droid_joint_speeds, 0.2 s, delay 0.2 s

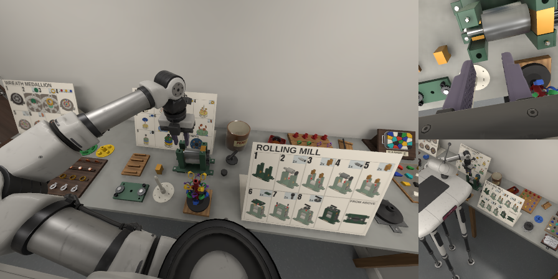R joints -89 106 76 120 70 94 -35, 600 173 1066, 1 0 -100, 3 -100 0, 32. Torso joints 665. Base. Head 9 46. Camera 250 12 1458, 69 10 -72, 15 -99 0

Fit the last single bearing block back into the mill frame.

[-0.28, -0.25, 0.31, -0.02, 0.37, -0.13, 0.39, 0.71, 0.000, 0.000, 0.000, 0.00, 0.00, 0.00]
